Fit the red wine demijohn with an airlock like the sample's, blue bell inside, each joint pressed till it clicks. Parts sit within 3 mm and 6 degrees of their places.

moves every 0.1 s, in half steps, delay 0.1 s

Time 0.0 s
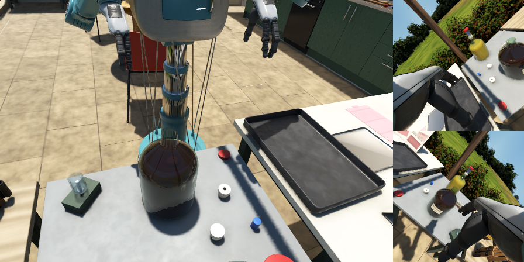C542 R453576412500600500535500406096t515488623i521606624m504606625e400568475 L549561418501600500465500594096t515512623i521394624m504394625e597531485

hold
B504500496
B515499485
B529497472
B543494459
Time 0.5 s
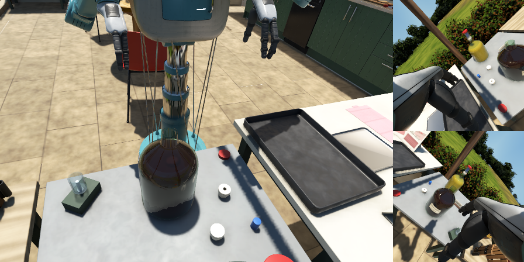C542 R451576410500600500532500405096t515488623i521606624m504606625e400568474 L547560413501600499468501595096t515512623i521394624m504394625e597531480

B552493450
B557492445
B558492444
B555493447
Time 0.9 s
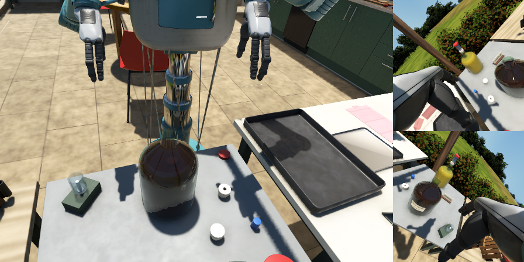C542 R439576393500600500517500402096t515488623i521606624m504606625e399568466 L535561381501600500483500599096t515512623i521394624m504394625e595531444

B547494453
B537495463
B523497477
B509499491
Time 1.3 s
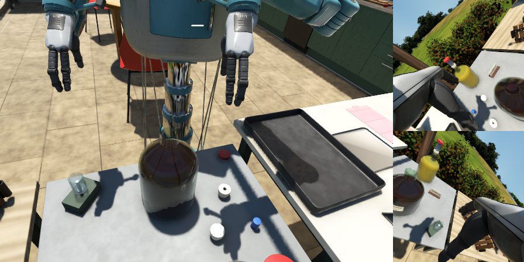C542 R427576380500600500504500400096t515488623i521606624m504606625e397568458 L521561356501600500496500600096t515512623i521394624m504394625e587531408

hold
hold
hold
hold
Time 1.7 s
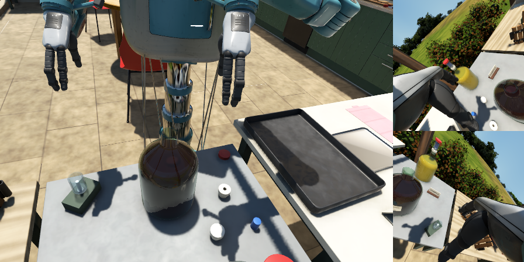C542 R426576381500600500504500400096t515488623i521606624m504606625e396568457 L520561356501600500497500600096t515512623i521394624m504394625e586531404

hold
hold
hold
R500504500 L500504500e496512501
